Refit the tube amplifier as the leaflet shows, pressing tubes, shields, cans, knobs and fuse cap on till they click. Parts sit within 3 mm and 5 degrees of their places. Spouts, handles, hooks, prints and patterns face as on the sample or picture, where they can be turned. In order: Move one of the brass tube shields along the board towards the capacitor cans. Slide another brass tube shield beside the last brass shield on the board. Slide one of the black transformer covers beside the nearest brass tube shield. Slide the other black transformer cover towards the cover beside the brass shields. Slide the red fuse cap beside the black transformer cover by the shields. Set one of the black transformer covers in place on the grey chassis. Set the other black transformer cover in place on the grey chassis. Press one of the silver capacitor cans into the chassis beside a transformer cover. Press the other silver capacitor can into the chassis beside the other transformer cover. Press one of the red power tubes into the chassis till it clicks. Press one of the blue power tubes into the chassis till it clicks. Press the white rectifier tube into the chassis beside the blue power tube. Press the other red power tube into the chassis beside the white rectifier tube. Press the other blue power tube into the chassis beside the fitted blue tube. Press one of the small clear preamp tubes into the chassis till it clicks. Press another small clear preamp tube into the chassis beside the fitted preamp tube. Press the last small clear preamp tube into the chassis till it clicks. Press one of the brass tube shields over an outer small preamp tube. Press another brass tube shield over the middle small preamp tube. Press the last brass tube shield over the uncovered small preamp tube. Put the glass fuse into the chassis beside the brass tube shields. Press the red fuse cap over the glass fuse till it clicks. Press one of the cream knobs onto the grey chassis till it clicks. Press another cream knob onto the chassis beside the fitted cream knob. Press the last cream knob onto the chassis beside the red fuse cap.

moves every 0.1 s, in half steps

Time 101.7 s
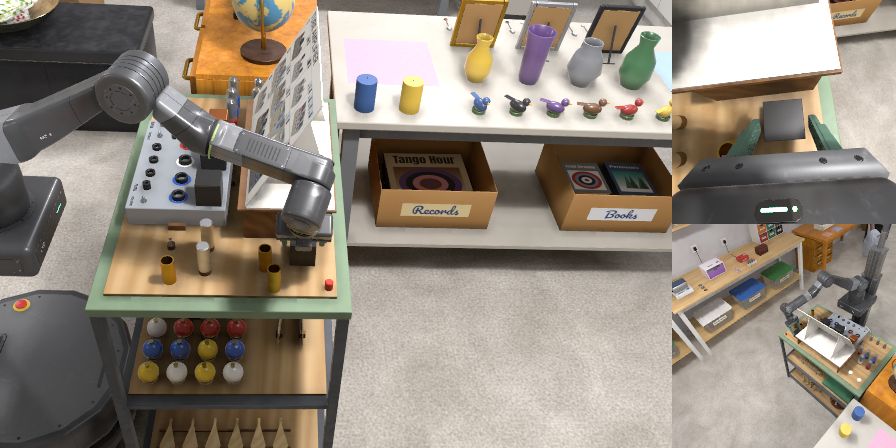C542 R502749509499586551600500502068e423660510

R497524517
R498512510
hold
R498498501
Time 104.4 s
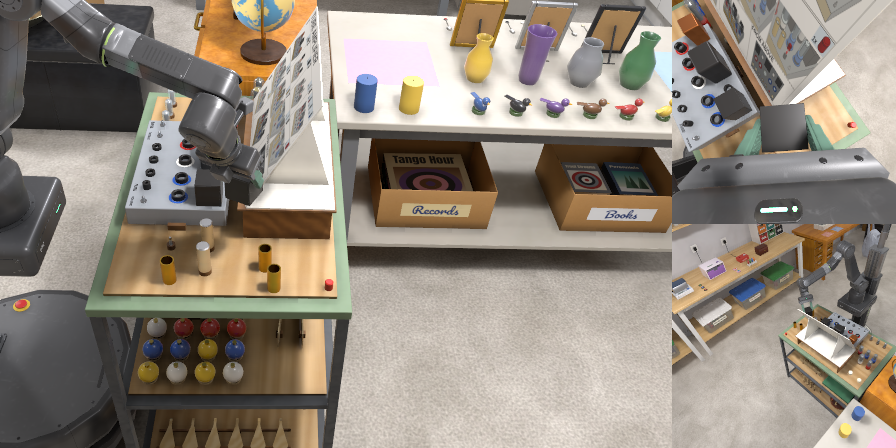C542 R472711512521586546592499460055e382618517

R461490599501536502500
R469490606501536502500
R471490607500536500500
R471488607500536500500
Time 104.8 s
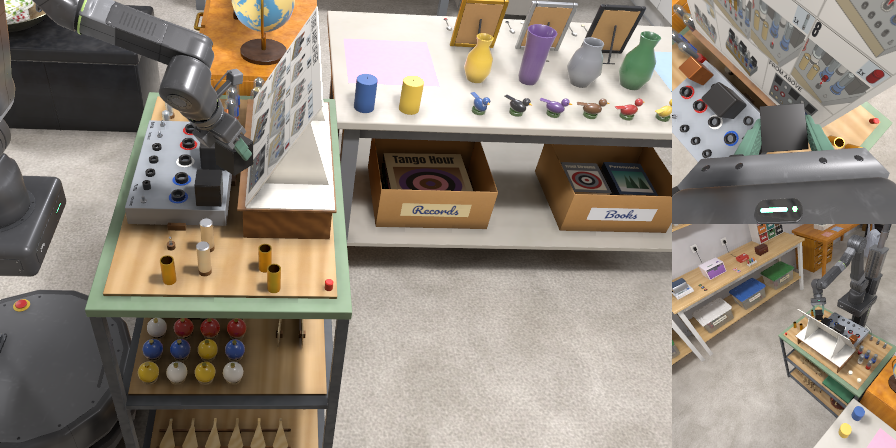C542 R464709536533587538576499434055e367611528

R471488607500536500500
R471490607500534500500
R471490607500534500500
R470490605500536500500
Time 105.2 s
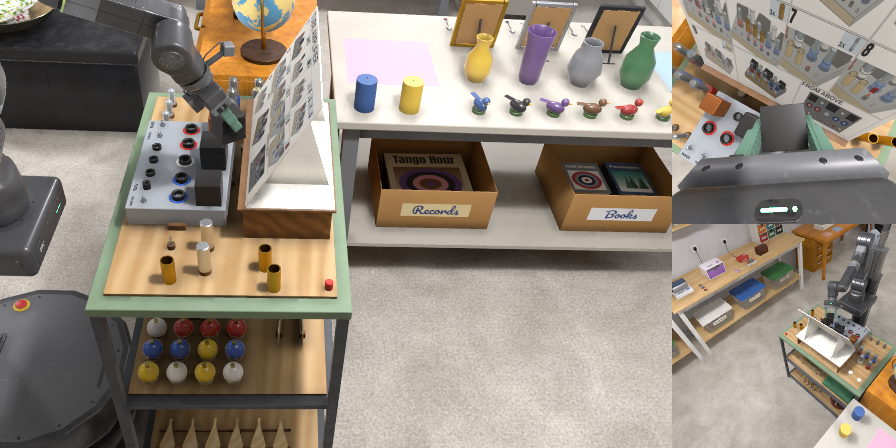C542 R459707556540587529559499419055e356607536

R470490605502538499500
R470490605502536499500
R472490604502536499500
R471490602502536499500
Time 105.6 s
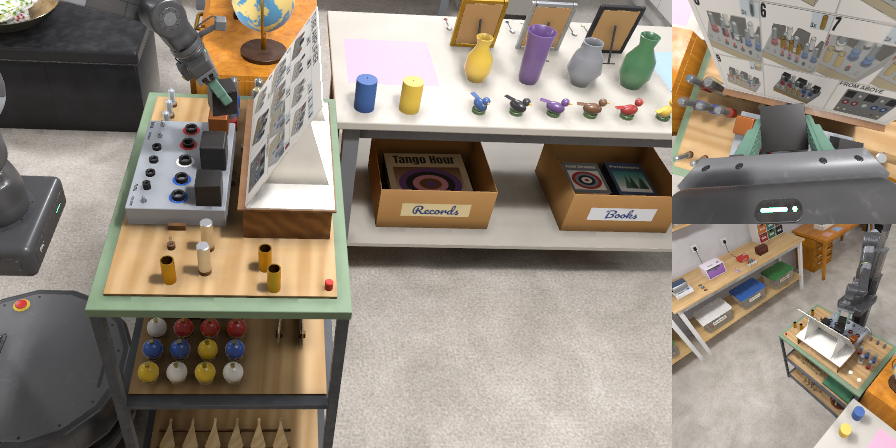C542 R452705582548587515533499405055e351607542

R471492602502536499500
R472506600503536501500
R474524590503534501500
R481558562500522500500
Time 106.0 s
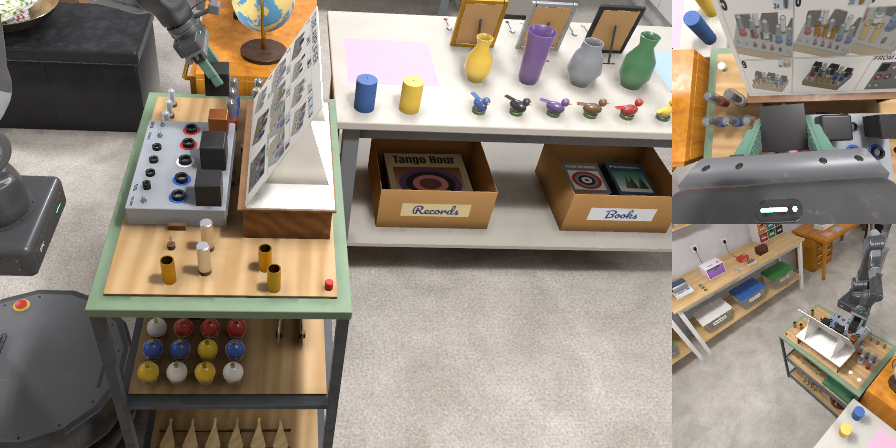C542 R447708602550587504509499400055e353609553

R490582529500512500500
R496578506
R497554499
R498526496
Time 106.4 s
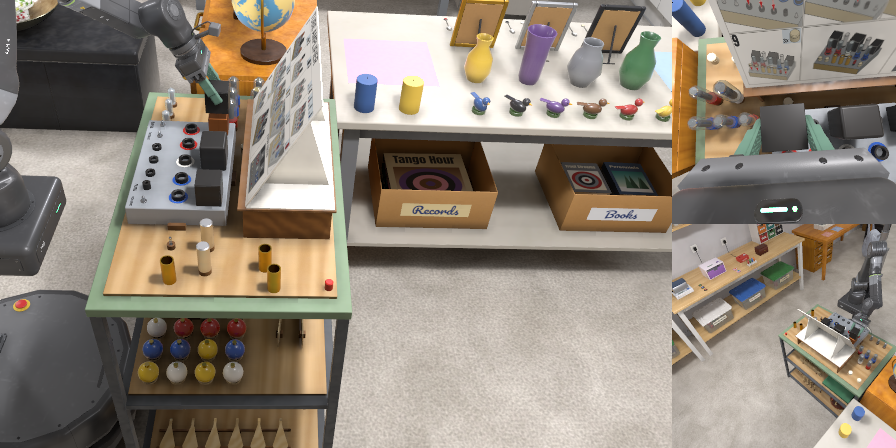C542 R446722605550587502506499400055e360613561

hold
hold
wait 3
R500496496
hold
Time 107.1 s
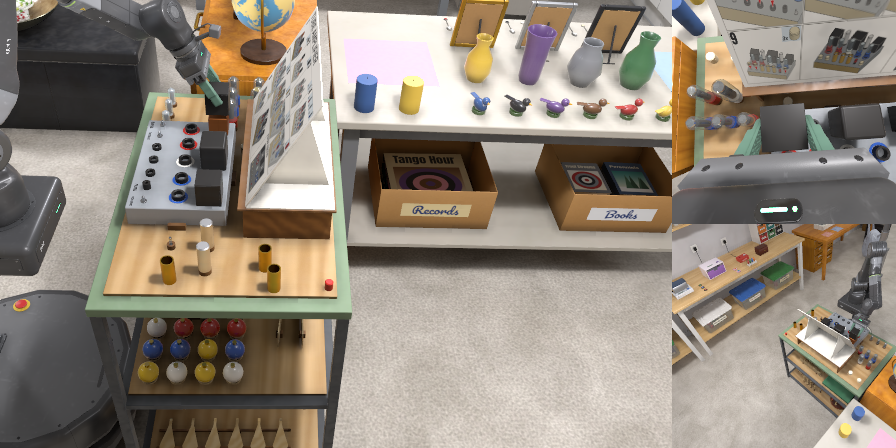C542 R446723604550587502506499400055e360613562

hold
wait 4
R497506499502500499500
R496514500
R497520499
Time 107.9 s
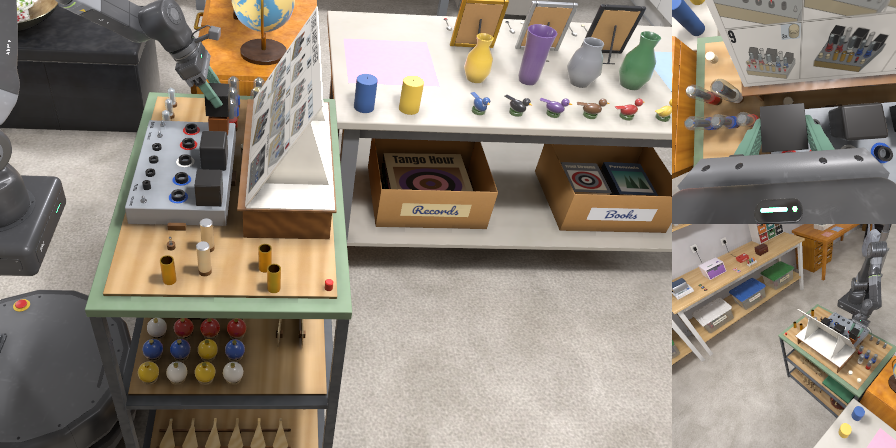C542 R446725604550587503506500400055e361614562

R499522498
R498532496
R496548497
R497564495
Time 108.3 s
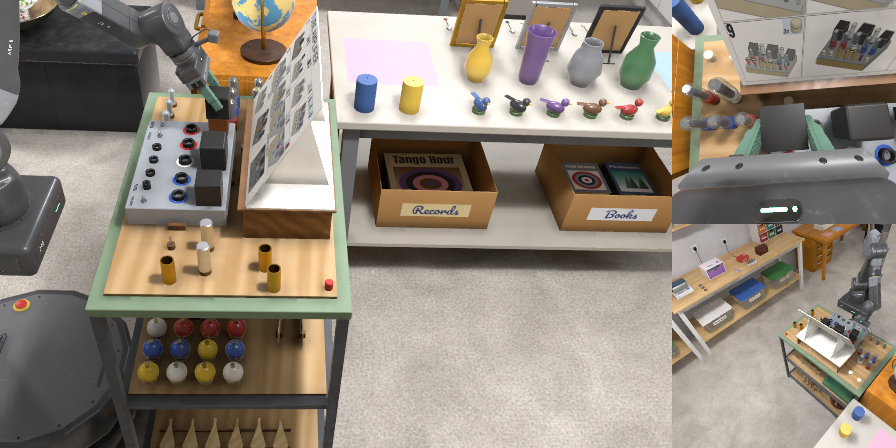C542 R446727605552586502506499400056e363615564

R498572496
R502564495
R502556495
R503544496
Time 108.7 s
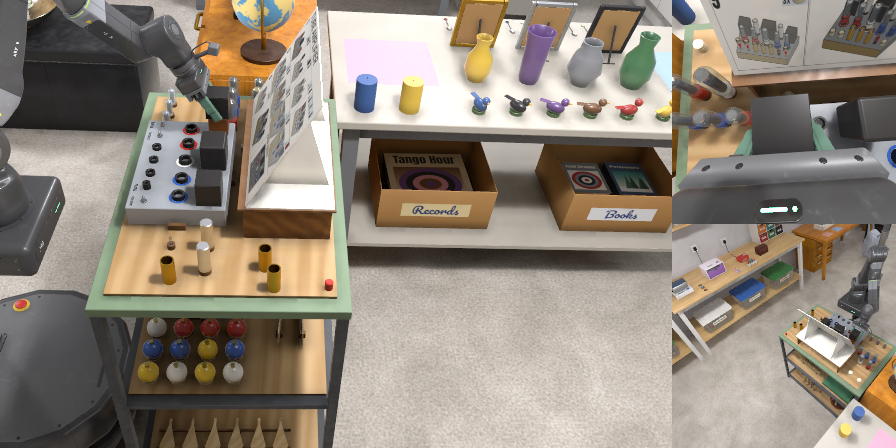C542 R445735605551586501506498400056e367618568

hold
hold
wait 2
R505512496
R505498496
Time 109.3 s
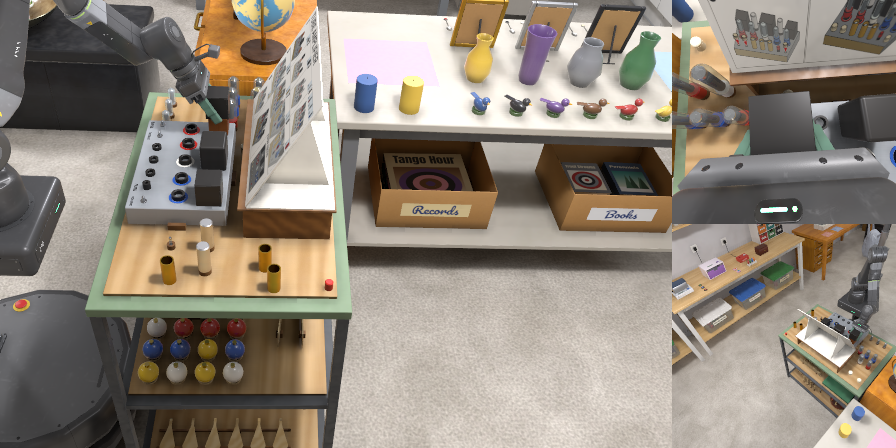C542 R445736605551586501506498400056e367618568

R505486496
R503474496
R499478498
hold
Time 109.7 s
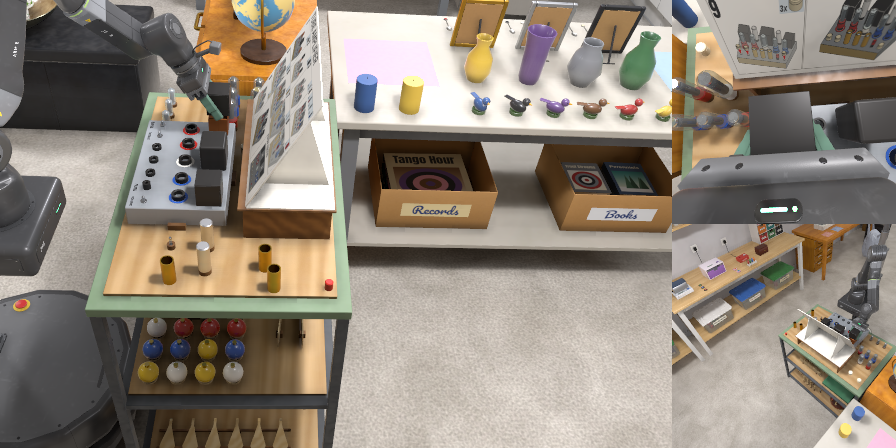C542 R446733604550587503506500400056e365617566

R499498498
hold
hold
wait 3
R498500496500508500500
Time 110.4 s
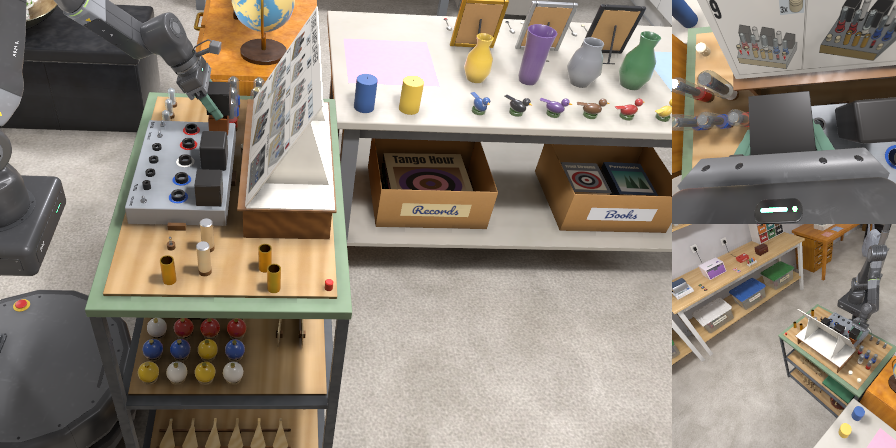C542 R446733604550587503506500400056e365617566

R498502496500516500500
R496504497500520500500
R496504497502524499500
R496504497502522499500
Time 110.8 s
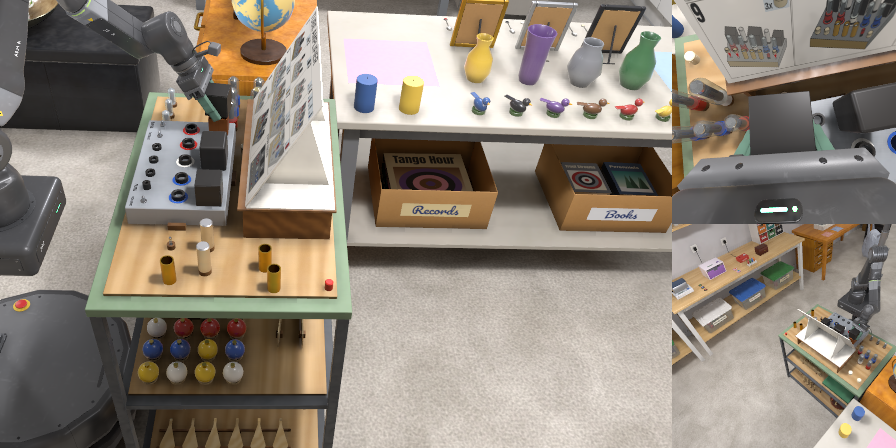C542 R446734604550587496491500400056e366618568

R496506497500516500500
R496508497
R499510498
hold
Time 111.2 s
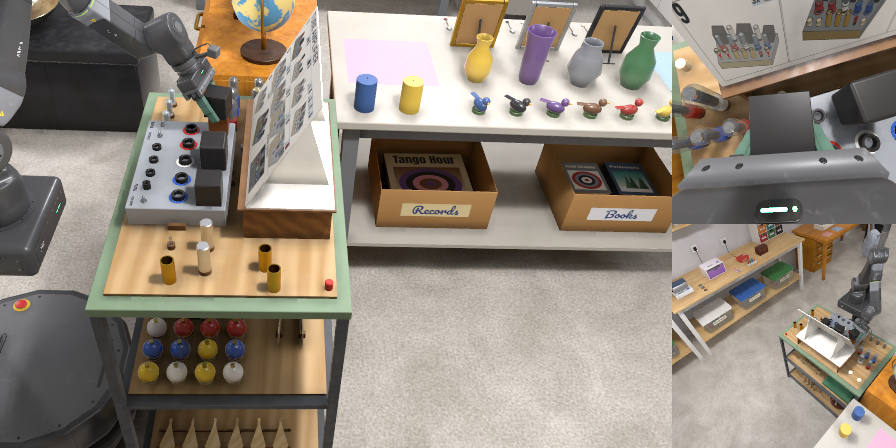C542 R445736604549587492484500401056e367619570

hold
R498500496
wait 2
R499500498500500500510
R499500498500502500508
hold
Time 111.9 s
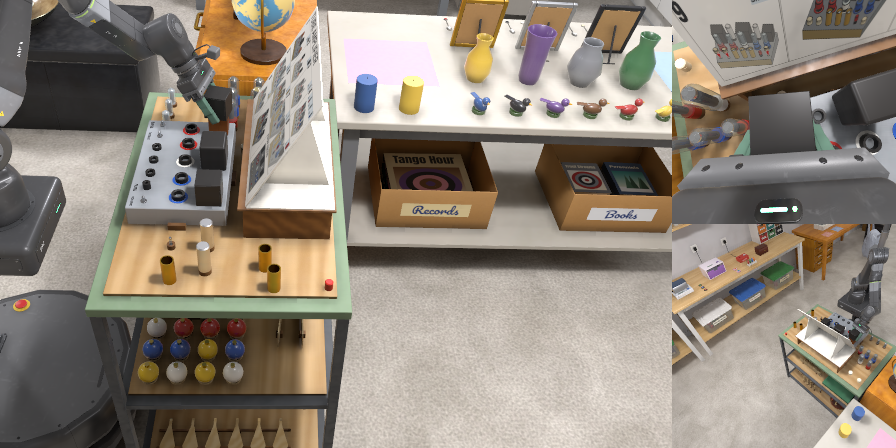C542 R445736604550586492484501401056e367619570

hold
hold
hold
R499488498
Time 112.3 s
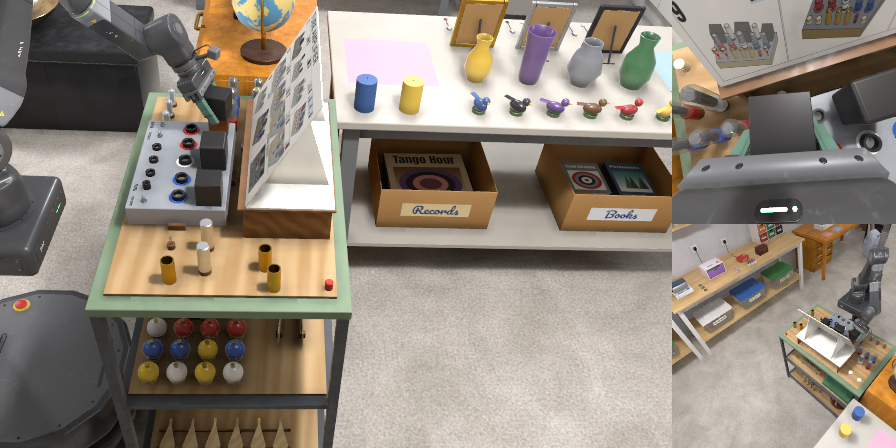C542 R445736604550586492483500401064e367619570

R501470497
R501458497
R501456497
R501464497
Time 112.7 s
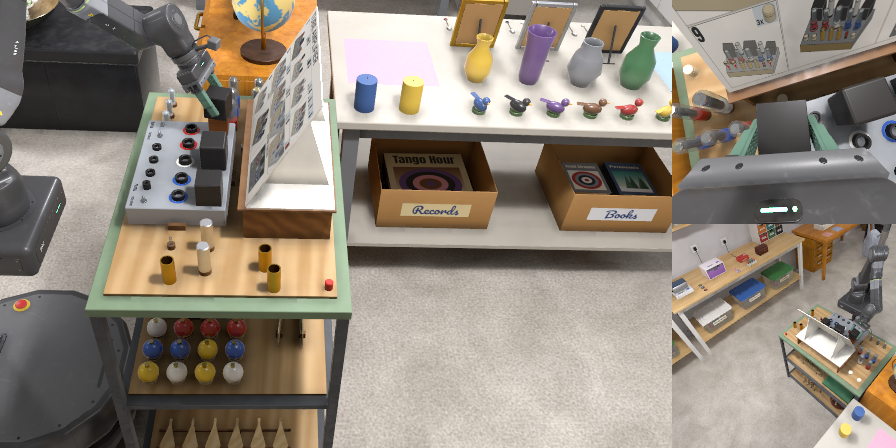C542 R446730604550587492483500401064e364617567

hold
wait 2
R499498498500500500478
hold
hold
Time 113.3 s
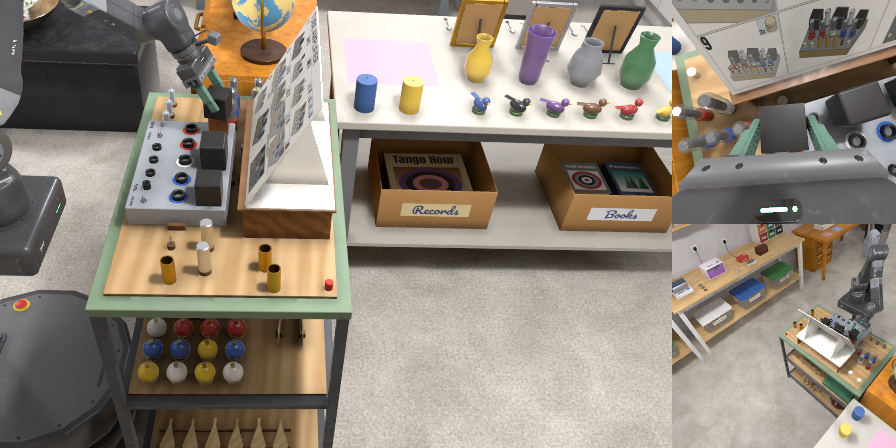C542 R446727604549587492484500401064e363616566

hold
hold
hold
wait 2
R499492498500494500500
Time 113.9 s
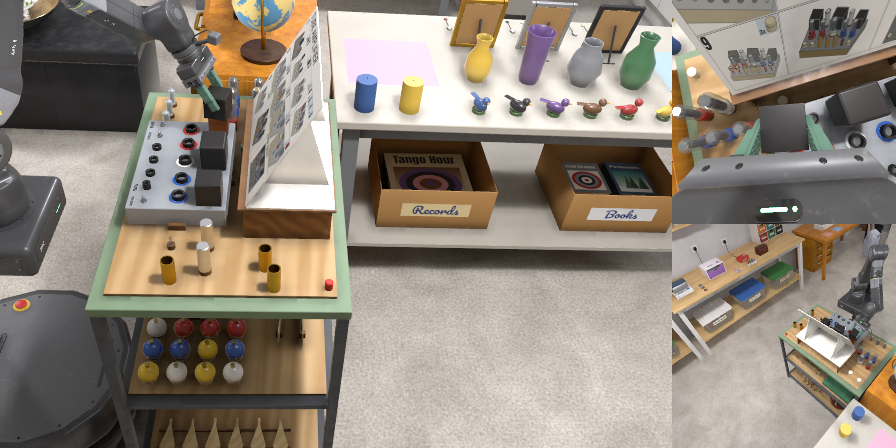C542 R446727604549587492484500401055e363616566

R499484498500490500500
R499484498500482500500
R499490498500474500500
R500494500502476499500
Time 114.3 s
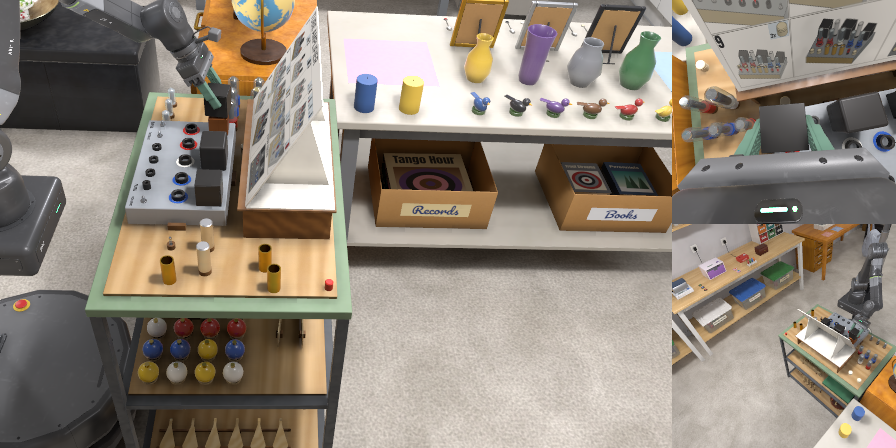C542 R446725604550587498496500400055e361614563

R497494499502482499500
R497496499
hold
hold
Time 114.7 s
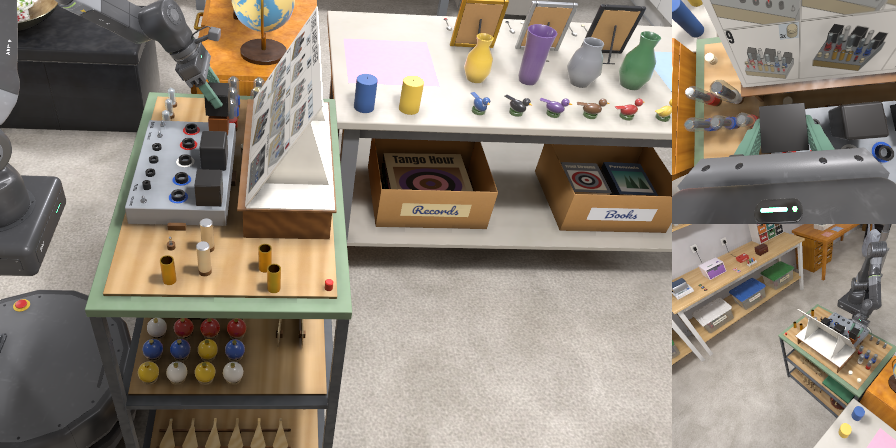C542 R446724604550586503504501400055e361614562

hold
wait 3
R499504498500498500500
R499510498
R499514498500498500500
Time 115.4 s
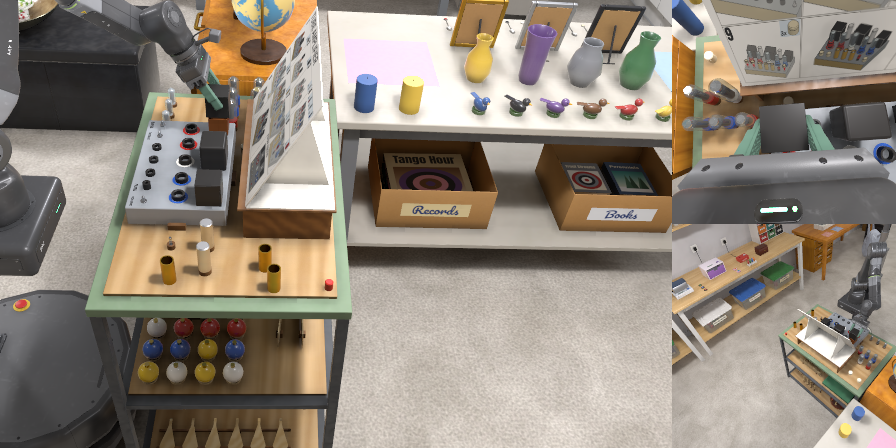C542 R446726604550587503505500400055e361614562

R499514498
R498512496
R498510496
R497506499
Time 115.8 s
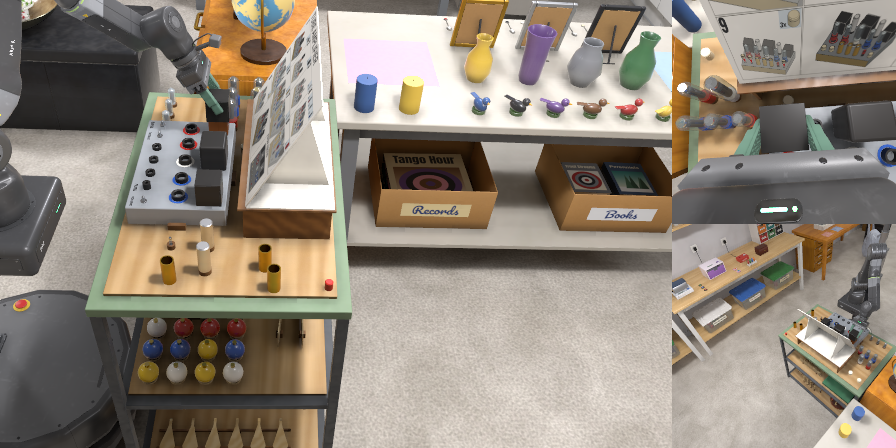C542 R446729604550587503506500400055e363615564

hold
hold
hold
R499514498
R499532498
